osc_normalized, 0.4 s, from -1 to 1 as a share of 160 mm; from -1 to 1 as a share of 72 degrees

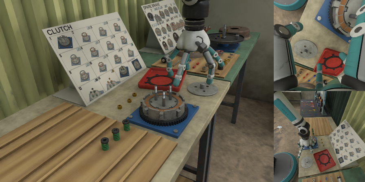R 521 -146 103, 0 0 -100, 91 -40 0, 122, tips 0 -71 147, 112 -36 130, 40 55 147, -40 55 147, -113 -36 129. Camera 331 532 398, 46 -76 -45, -87 -49 -6

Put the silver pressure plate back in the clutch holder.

[-0.028, -0.141, -0.037, 0.003, 0.002, 0.064, -0.16, 0.000, 0.064, 0.000, 0.000, 0.000, 0.000, -0.047, -0.067, 0.000, 0.053, -0.067, 0.000, 0.000, 0.000, 0.000]
